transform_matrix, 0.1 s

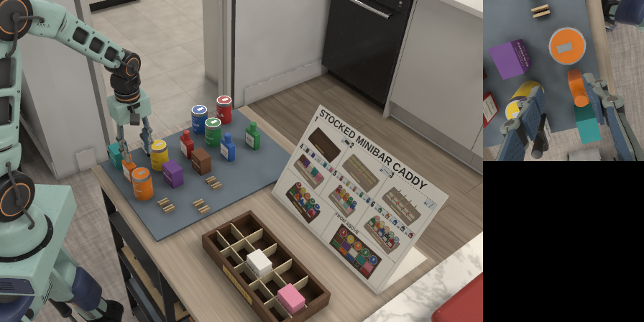R 227 339 1020, 0 0 -100, -79 -61 0, 54. Base. Camera 541 -671 1909, -1 74 -67, 100 4 2
matrix: 0.615 -0.789 0.002 0.227 -0.789 -0.615 0.003 0.339 -0.001 -0.003 -1.000 1.020; gripper: 0.054
base: 0.000 0.000 0.000

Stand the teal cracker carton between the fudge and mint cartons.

matrix: 0.616 -0.788 -0.003 0.188 -0.788 -0.616 0.007 0.377 -0.008 -0.002 -1.000 1.020
